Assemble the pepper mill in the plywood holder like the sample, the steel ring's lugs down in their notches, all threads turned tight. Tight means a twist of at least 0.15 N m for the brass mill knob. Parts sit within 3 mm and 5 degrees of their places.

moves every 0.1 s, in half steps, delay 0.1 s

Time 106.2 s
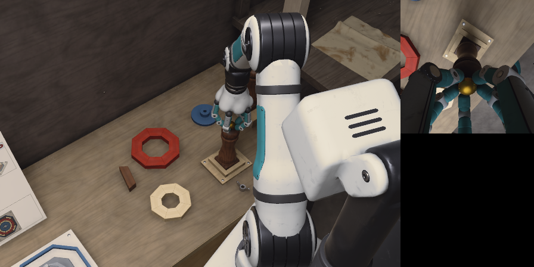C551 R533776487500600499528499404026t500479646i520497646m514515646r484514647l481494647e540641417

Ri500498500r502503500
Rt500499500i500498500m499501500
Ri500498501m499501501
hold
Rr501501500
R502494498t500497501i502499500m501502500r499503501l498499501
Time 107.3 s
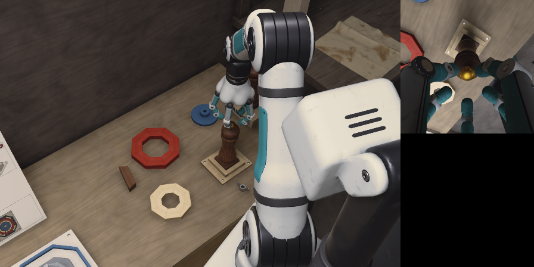C551 R533768487500600500528500404046t500469647i529491647m518525647r482525647l471491646e540637412

R502418498l497499500
R500432498500500500500
R500448498
R500472498
R502490500
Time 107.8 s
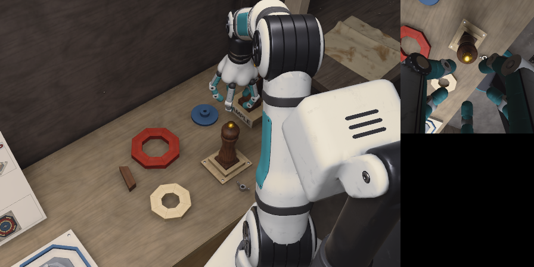C551 R533748487500600500528500404059t500463647i536489647m522530647r478530647l465489647e541630402

hold
hold
R500498498
hold
hold
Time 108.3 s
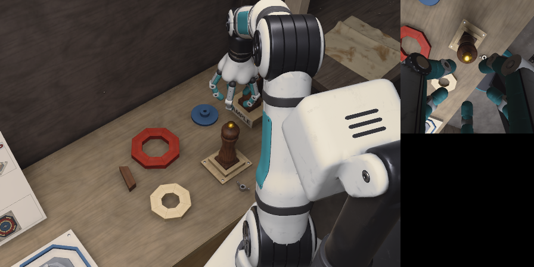C551 R533748487500600500528500404059t500463647i536489647m522530647r478530647l465489647e541630402

hold
hold
hold
hold
hold
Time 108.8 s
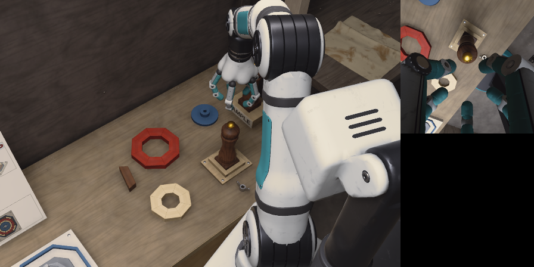C551 R533747487500600500528500404059t500463647i536489647m522530647r478530647l465489647e541630402

done
